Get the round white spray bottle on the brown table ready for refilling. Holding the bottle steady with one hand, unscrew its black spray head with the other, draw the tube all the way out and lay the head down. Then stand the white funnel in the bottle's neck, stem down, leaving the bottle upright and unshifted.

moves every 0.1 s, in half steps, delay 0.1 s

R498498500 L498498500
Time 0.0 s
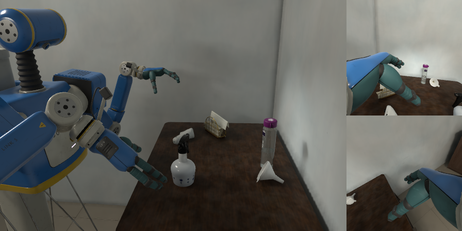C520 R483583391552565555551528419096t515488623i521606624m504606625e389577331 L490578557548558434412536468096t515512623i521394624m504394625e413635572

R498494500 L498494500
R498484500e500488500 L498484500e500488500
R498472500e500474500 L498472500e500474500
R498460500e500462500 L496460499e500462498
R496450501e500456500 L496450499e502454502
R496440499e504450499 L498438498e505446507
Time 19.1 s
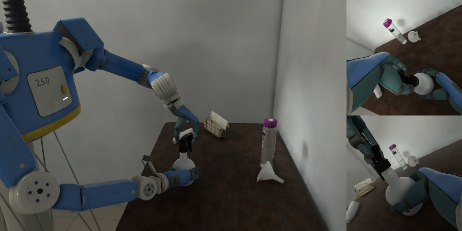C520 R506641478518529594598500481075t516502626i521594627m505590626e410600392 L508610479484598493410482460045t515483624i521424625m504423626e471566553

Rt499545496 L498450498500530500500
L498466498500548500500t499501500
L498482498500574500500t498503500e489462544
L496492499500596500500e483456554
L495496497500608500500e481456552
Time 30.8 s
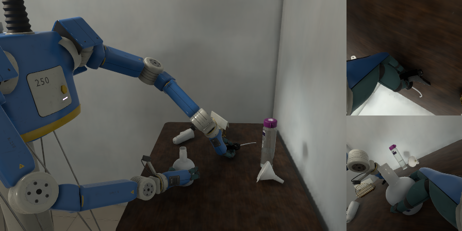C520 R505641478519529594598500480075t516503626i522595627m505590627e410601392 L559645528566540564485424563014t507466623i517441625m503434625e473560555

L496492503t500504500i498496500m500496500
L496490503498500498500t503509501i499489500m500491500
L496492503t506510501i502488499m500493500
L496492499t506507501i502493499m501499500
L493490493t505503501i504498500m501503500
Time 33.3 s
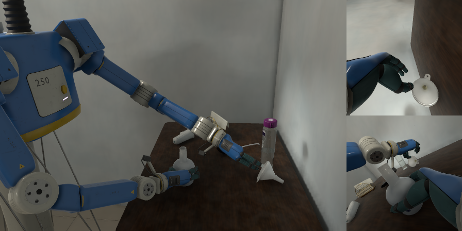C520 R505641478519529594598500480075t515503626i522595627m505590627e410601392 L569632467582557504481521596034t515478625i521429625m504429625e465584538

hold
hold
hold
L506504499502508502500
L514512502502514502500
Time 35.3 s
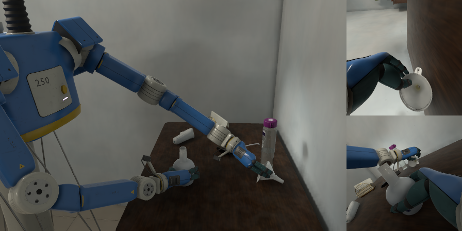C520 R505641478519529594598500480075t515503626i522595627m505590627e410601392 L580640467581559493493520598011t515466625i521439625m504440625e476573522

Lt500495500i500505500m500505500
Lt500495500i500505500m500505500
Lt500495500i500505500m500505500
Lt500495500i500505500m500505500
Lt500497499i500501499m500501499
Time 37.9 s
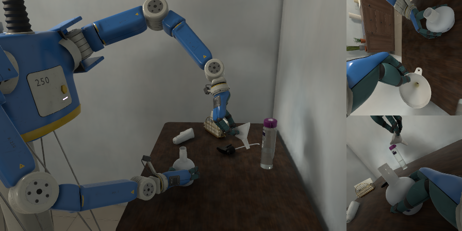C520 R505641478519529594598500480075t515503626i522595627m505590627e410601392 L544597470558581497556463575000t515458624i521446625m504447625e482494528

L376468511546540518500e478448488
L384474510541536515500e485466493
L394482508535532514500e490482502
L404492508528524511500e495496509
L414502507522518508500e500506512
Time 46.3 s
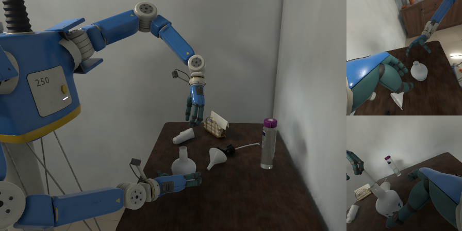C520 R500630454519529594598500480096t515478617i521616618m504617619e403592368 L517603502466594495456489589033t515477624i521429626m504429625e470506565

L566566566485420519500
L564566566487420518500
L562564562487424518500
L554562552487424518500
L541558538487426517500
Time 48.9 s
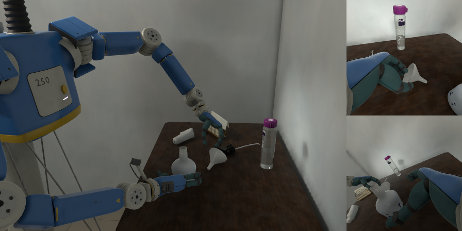C520 R500630454519529594598500480096t515478617i521616618m504617619e403592368 L536635513479579442403478505030t515475624i521431626m504431625e472532568

L493520481t500496499i500503499m500501500
L494512487t500500501i500501500m500502500
Lt500496499i500503499
Lt500501500i500499500m500501500
Lt500501500
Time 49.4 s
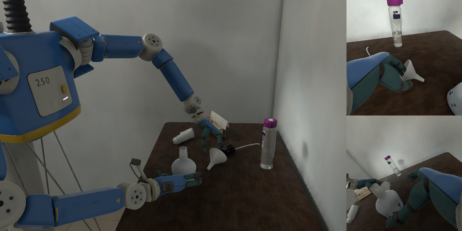C520 R500630454519529594598500480096t515478617i521616618m504617619e403592368 L535639510479579442403478505022t515471624i521435625m504433625e472535567

Lt500497501i500503501m500504501
Lt500497500i500503500m500504500
Lt500495500i500504500m500505500
Lt500495500i500505500m500506500
Lm500505500
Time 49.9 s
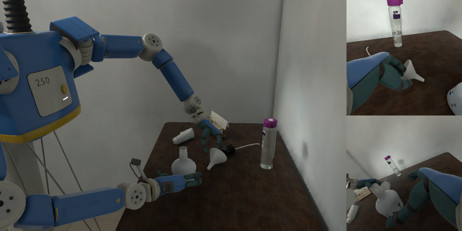C520 R500630454519529594598500480096t515478617i521616618m504617619e403592368 L535639510479579442403478505014t515467624i521438625m504439625e472535567

Lt500496500i500505500m500505500
Lt500495500i500506500m500506500
Li500506500m500505500
Lt500496500i500506500m500506500
Lt500495500i500505500
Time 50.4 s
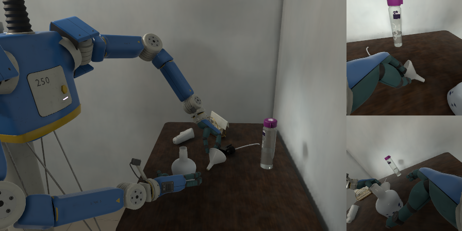C520 R500630454519529594598500480096t515478617i521616618m504617619e403592368 L535639510479579442403478505001t515462625i521446626m504447626e472535567

Lt500496499i500503499m500501499
Lt501491496i499505497m500502498
L496498499t501486494i499508496m500503497
Lm500504498
Lm500505498
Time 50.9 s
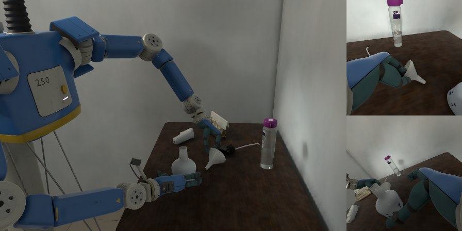C520 R500630454519529594598500480096t515478617i521616618m504617619e403592368 L534639510479579442403478505000t515460624i521448625m504447625e472535567

Lt501488496
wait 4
L498498500
hold
hold
L498490498
L498480498500502500500
L498464498500504498500
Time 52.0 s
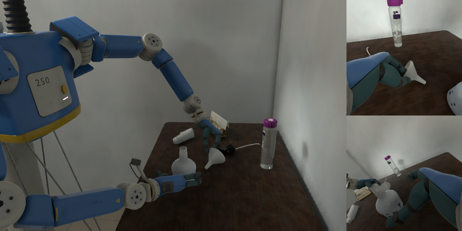C520 R500630454519529594598500480096t515478617i521616618m504617619e403592368 L534638510479579443403478505000t515460624i521448625m504448625e472534567

L495448497499508492500
L488430492499518482500
L486416488499530472500
L481406483499542462500
L476404480500550455500
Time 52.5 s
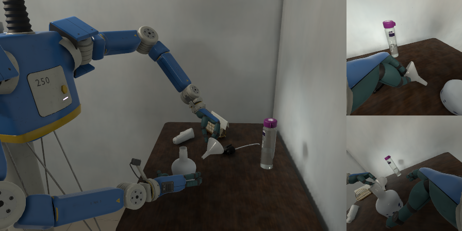C520 R500630454519529594598500480096t515478617i521616618m504617619e403592368 L532621508483582446403496525000t516460624i521448625m504448625e465527575

L474404478499554449500
L474408476497554450500
L469420475497554450500
L467434473498554452500
L462450468500554451500
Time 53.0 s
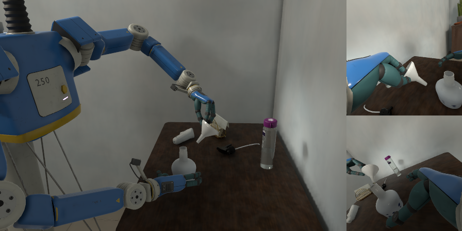C520 R500630454519529594598500480096t515478617i521616618m504617619e403592368 L526601503496587450431533564000t516460624i521448625m504448625e455525583

L459458464499554449500
L453464461499556449500
L452468460497556450500
L450476458498554452500t499488496
L450486458498548456500
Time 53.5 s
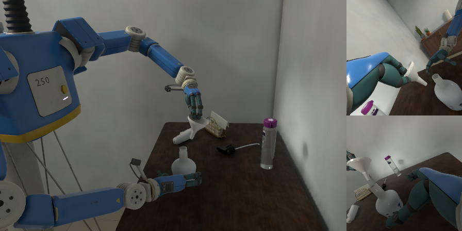C520 R500630454519529594598500480096t515478617i521616618m504617619e403592368 L516593494510585448486553584000t516460624i521448625m504448625e454528584

L453498461500538464500
L459506464499530472500
L467510471499522482500
L479506481500514490500
L486502490
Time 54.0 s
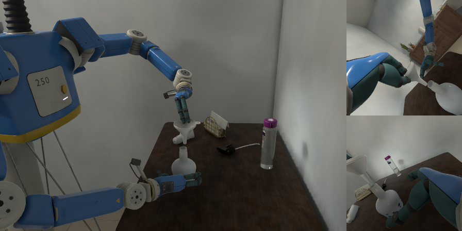C520 R500630454519529594598500480096t515478617i521616618m504617619e403592368 L508594487516582445517553583000t515460624i521448625m504448625e455531583

L493498495500502498500
hold
hold
hold
L498500502496500499500
L497506505492500499500
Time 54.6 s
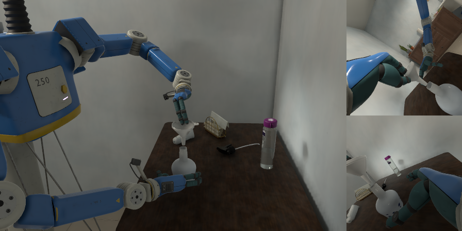C520 R500630454519529594598500480096t515478617i521616618m504617619e403592368 L507595486516581444520553582000t515460624i521448625m504448625e455532583

L495516507488498500500e498520500
L495526507487498498500
L497538507489500498500
L496546501
L498542498
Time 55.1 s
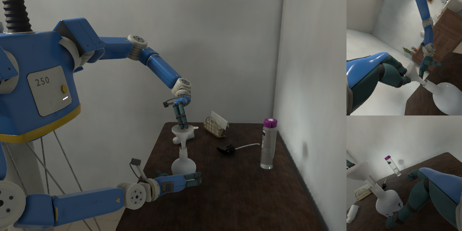C520 R500630454519529594598500480096t515478617i521616618m504617619e403592368 L507602487516576437520560577000t515460624i521448625m504448625e454539583

L498532498
L498518498
L498510500
hold
hold
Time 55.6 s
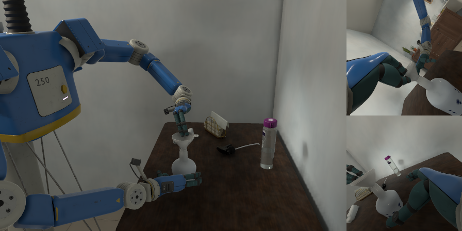C520 R500630454519529594598500480096t515478617i521616618m504617619e403592368 L507608487517576437520560577000t515460624i521448625m504447625e455542582

hold
Lt499494498i500504499m501503499
Lt500499500i500501500m500501500
Lt500502500i500498500m500498500
Lt500504500i500496500m499496500
Lt500510499i500488499m500488499
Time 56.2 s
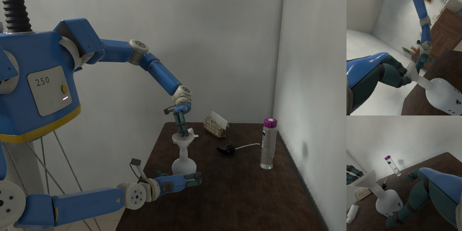C520 R500630454519529594598500480096t515478617i521616618m504617619e403592368 L507608487517576437520560577001t516462625i521446625m504446626e455542582

Lt500514500i500485500m500486500
Lt500510500i500489500
Lt500505500
Lm501499500
hold
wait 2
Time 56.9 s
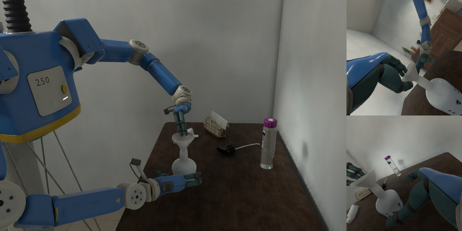C520 R500630454519529594598500480096t515478617i521616618m504617619e403592368 L507608487517576437520560577028t516475624i521432625m504432626e455542582

L496496499
L496494501
L496492503
L495488507
L495480515
L493468528
L492456546
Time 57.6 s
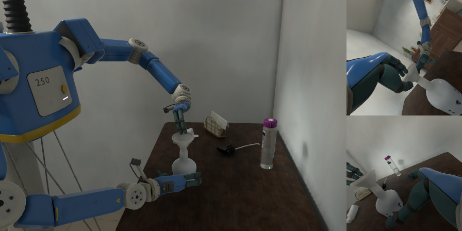C520 R500630454519529594598500480096t515478617i521616618m504617619e403592368 L506605490517576437520560577028t516475624i521432625m504432626e453539584

L492448568
L492448581
L494452580
L495462566
L497474543
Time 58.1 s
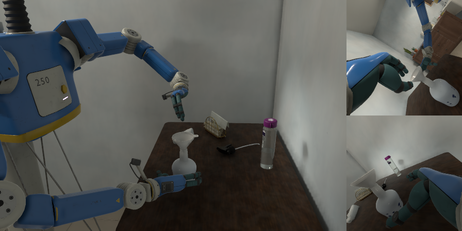C520 R500630454519529594598500480096t515478617i521616618m504617619e403592368 L505594507517576437520560577028t516475624i521432625m504432626e445526589

L498484523
hold
hold
hold
hold
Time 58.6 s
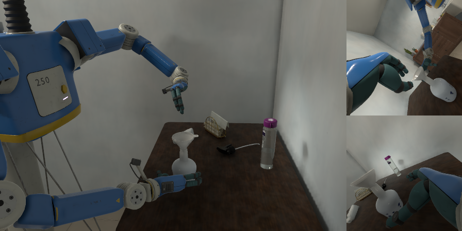C520 R500630454519529594598500480096t515478617i521616618m504617619e403592368 L505592512517576437520560577028t516475624i521432625m504432626e444525590

hold
hold
hold
hold
hold
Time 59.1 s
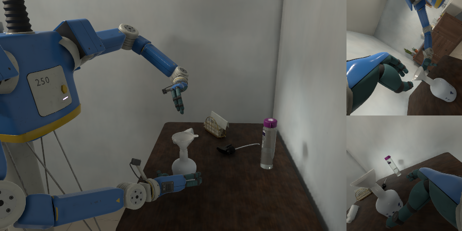C520 R500630454519529594598500480096t515478617i521616618m504617619e403592368 L505592512517576437520560577028t516475624i521432625m504432626e444525590

hold
hold
hold
hold
hold
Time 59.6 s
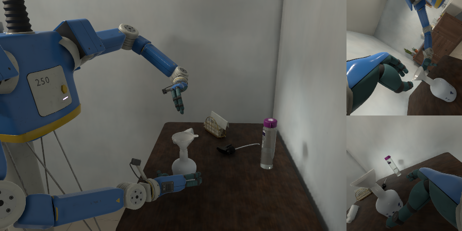C520 R500630454519529594598500480096t515478617i521616618m504617619e403592368 L505592512517576437520560577028t516475624i521432625m504432626e444525590

done
